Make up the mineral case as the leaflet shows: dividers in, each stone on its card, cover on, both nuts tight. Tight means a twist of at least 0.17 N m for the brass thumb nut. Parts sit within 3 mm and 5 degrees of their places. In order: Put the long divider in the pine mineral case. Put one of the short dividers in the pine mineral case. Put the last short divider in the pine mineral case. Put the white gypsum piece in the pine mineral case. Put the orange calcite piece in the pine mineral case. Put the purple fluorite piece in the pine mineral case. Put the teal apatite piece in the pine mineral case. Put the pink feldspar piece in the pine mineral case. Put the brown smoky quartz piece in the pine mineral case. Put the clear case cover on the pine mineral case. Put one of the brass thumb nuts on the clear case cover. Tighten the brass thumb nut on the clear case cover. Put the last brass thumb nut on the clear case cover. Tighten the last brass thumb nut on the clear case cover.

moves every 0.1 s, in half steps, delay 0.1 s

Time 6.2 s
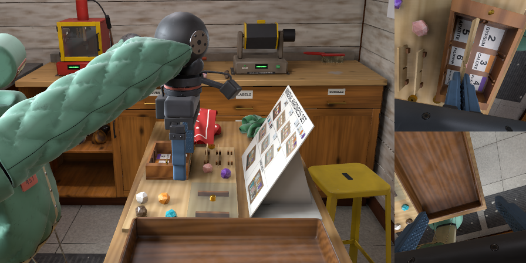C520 R493581430500600500490500400110e400572357 L478630595501600500400501505002e429572711

L473526495
L490518499
hold
L497498500
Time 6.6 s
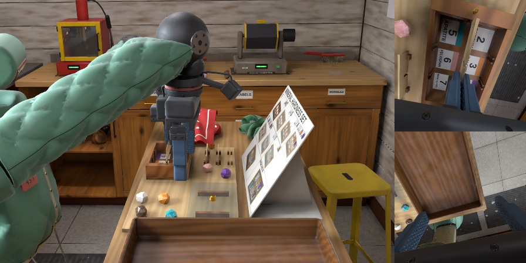C520 R493581430500600500490500400110e401572358 L475634594500600500400500505002e429574712

hold
hold
L500500500
L500502500497500500500
L499502499494500500500
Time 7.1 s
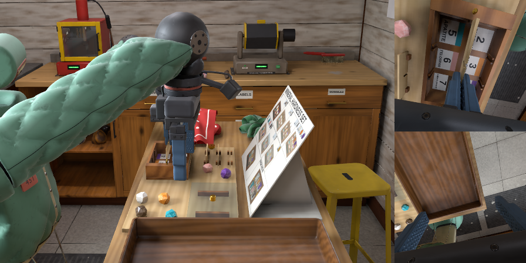C520 R493581430500600500490500400110e401572358 L475635594500600499400500505002e429574712

L497504500
L497506500497500500500
L499506501
hold
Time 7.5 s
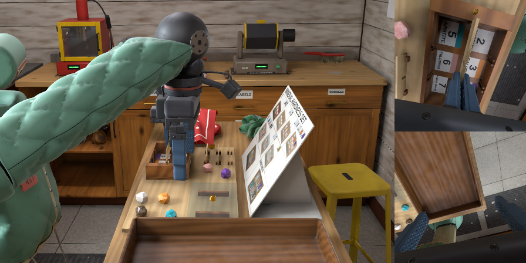C520 R493581430500600500490500400110e400572357 L474636594500600497400500505002e428576713

L497500503
L497500503
L499500504501500499500
L499500501504500498500
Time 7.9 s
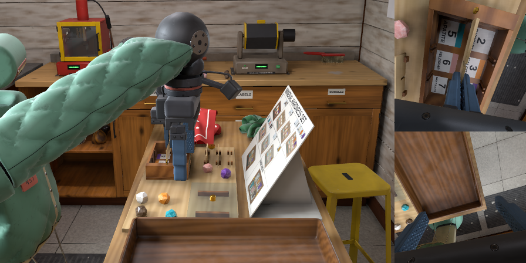C520 R493581430500600500490500400110e400572357 L474637594500600497400500505002e428577713

L499502501506500500500
L499502499
L499502499503500500500
L499504501
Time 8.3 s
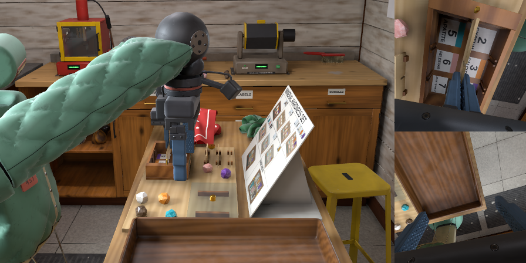C520 R493581430500600500490500400110e401572357 L475638594500600500400500505002e430575711

L499508501
L497512500
L497516500
L497518500e508500497
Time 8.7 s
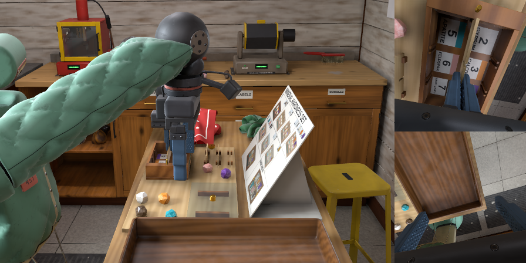C520 R493581430500600500490500400110e401572357 L475640594500600500400500505002e430576711

L497520500
L497518500
L497518500
L499514501
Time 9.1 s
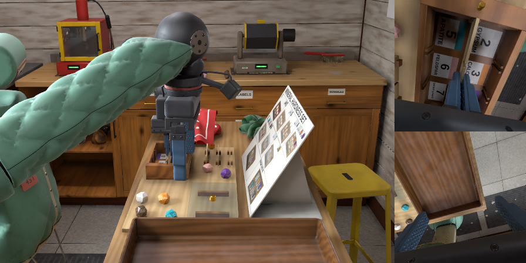C520 R493581430500600500490500400110e400572357 L475645594500600500400500505002e431577711

L499510501
hold
hold
hold
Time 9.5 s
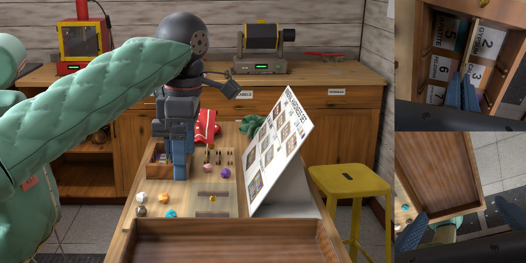C520 R493581430500600500490500400110e400572357 L475647594500600500400500505002e432578711

L497498500500500500513
hold
hold
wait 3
L499480501
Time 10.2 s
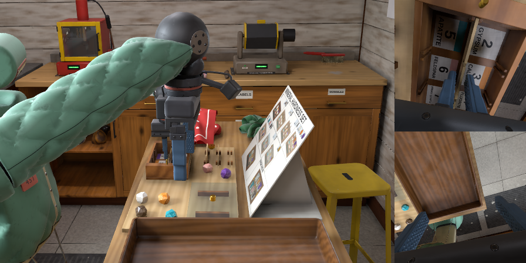C520 R493581430500600500490500400110e400572357 L474647594500600500400500505015e432578711

L499460501
L497438500e494476495
L504428504e493472493
L546444520e500490497
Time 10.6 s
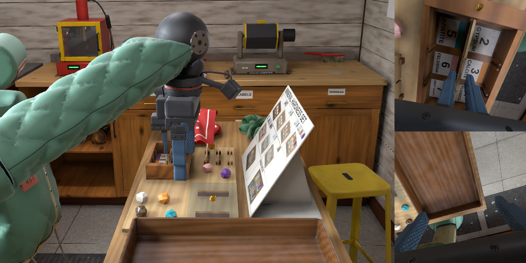C520 R493581430500600500490500400110e400572357 L475637594500600500400500505015e429574711

L592472541500500500506e510508498
L609492549e515508495
L608498550e519504490
L599500545e523504489
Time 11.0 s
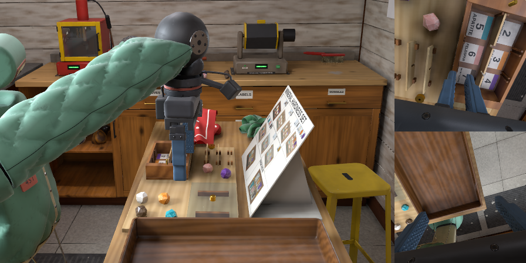C520 R493581430500600500490500400110e401572358 L494632602499600500400499505022e430575711

L593500543e526504489
L576512535e525502487
L558526528
L532534515
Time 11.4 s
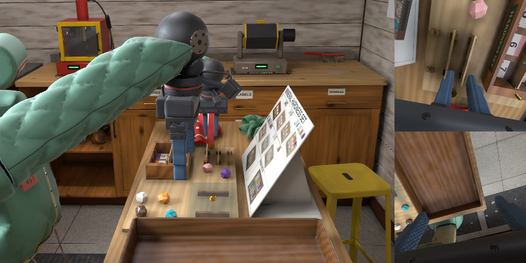C520 R493581430500600500490500400110e400572357 L512634610499600500400499505021e434577709

L512534508
L502520504
hold
L499498499
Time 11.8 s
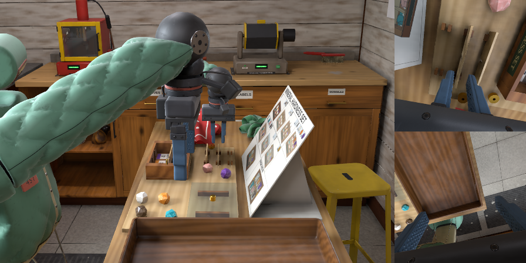C520 R493581430500600500490500400110e400572357 L516640612500600500400500505021e435579710

hold
hold
hold
L497514497500502500500
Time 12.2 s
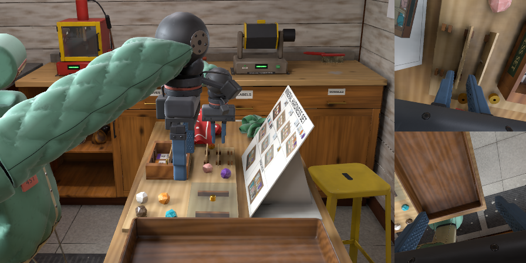C520 R493581430500600500490500400110e400572357 L516640612500600500400500505021e435579709

L498530493
L498534496
L499528499e512504495
L497518500e511500494
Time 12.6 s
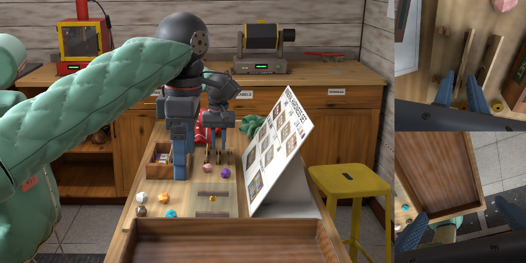C520 R493581430500600500490500400110e400572357 L516647611500600500400500506021e437581709

L497508500
hold
hold
L500496500500500500478
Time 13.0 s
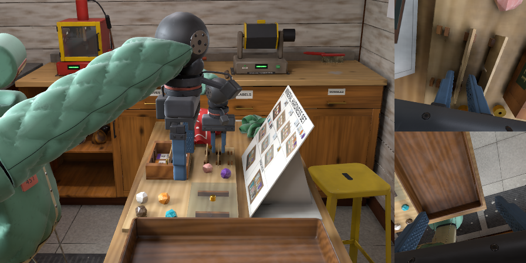C520 R493581430500600500490500400110e400572357 L516649611500600500400500506021e437581709

hold
L497498500
hold
hold
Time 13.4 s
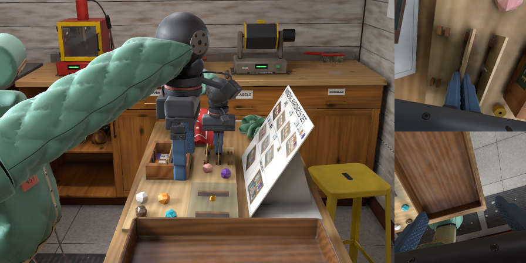C520 R493581430500600500490500400110e400572357 L516649611500600500400500506003e437581709

hold
hold
L497482500
L497464500
L497442500
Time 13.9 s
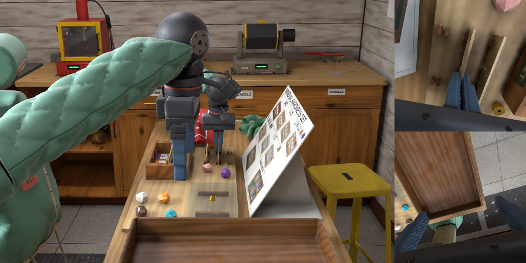C520 R493581430500600500490500400110e400572357 L516645611500600500400500506002e436580709

L496426499500498500500e500474492
L484424491500484500500e498468490
L468434482500466500500e497472492
L450458475500452500500e494476495
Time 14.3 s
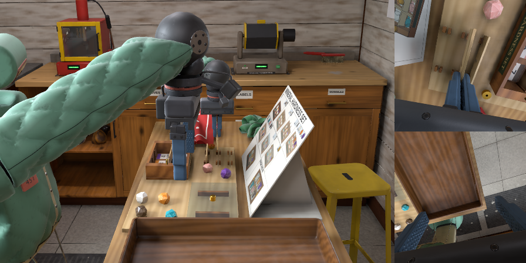C520 R493581430500600500490500400110e400572357 L512631609500600500400500493002e434575709

L437482468500442500500e494478495
L433496467500436500500e496482496
L436498467500434500500e498484496
L439498470499432501500e498482493
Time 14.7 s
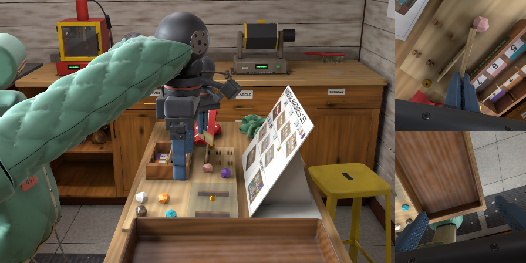C520 R493581430500600500490500400110e400572357 L499629602501600501414501449002e431571709

L437498468499430501500e500480492
L437496468499430501500e500478492
L439498470500432500500e501474487
L436498467500434500500e501474487
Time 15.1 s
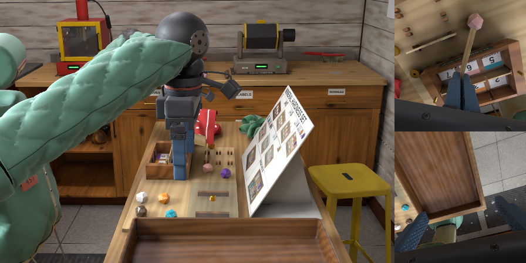C520 R493581430500600500490500400110e400572357 L486629595500600501451501413002e429566708

L434498466500438500500e502472486
L434504466499446501500e503472484
L437512468499454501500e508476485
L461520481500474500500e512488489
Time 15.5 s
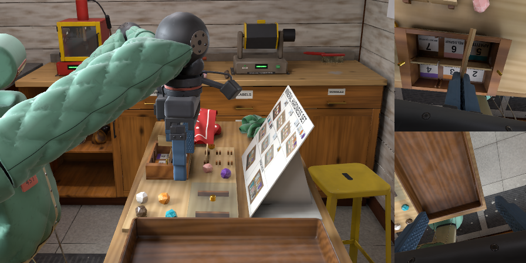C520 R493581430500600500490500400110e401572358 L472630588500600501490501400002e429560705

L480524493500490500500e515500492
L493518499497496500500e510508498
hold
hold
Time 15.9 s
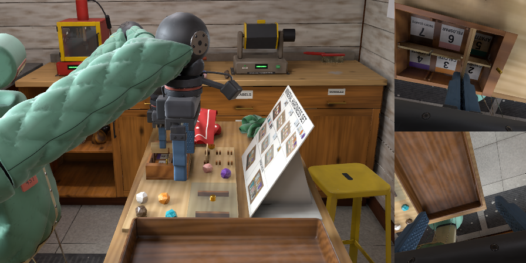C520 R493581430500600500490500400110e401572358 L470634587500600500496500400002e429560705

hold
L499498501500500497500
L499502501500500494500
L499504501501500493500
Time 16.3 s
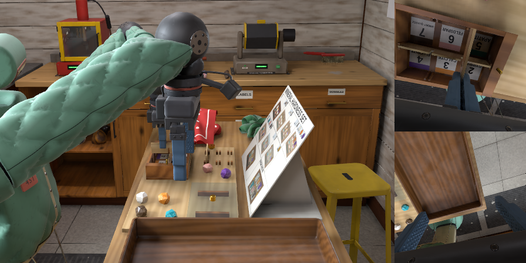C520 R493581430500600500490500400110e400572357 L470634587502600500496500400002e429560705

L499506501501502493500e513516501
L499506501e517526505
L499508501499500499500e516524503
L497504500e511514499
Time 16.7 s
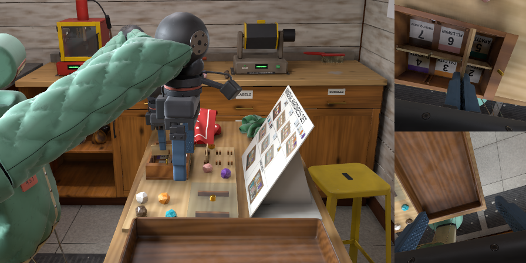C520 R493581430500600500490500400110e401571357 L470636587505600500495500400002e431564706

L494502500
L493500502
L496498502500500503500
L496500502500500506500
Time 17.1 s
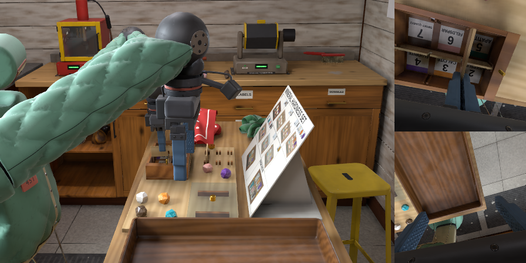C520 R493581430500600500490500400110e400572358 L469637587505600500495500400002e431565707

L499500501500500508500
L499500501
L499502501500500503500
L499504501
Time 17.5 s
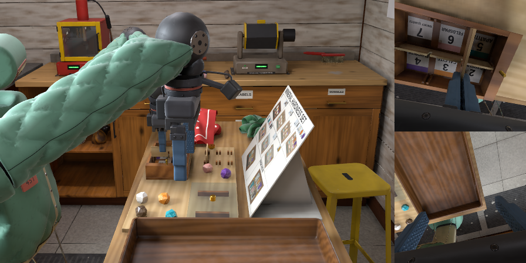C520 R493581430500600500490500400110e401572358 L470638587500600500495500400002e432565706

L499508501
L499512501
L499516501
L499520501
